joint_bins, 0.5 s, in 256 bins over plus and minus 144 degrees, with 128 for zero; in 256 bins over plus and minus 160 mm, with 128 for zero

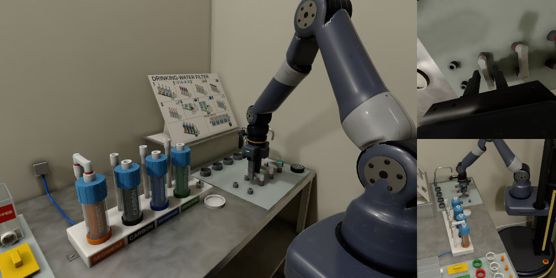R joints 6 43 94 0 42 -23, 490 -43 35, 0 0 -100, 30 -95 0, 32. Torso joints 453. Base. Camera -82 498 418, 82 -49 -31, -51 -86 1

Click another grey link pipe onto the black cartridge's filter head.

128 128 128 128 128 128 0 128 128 128 128
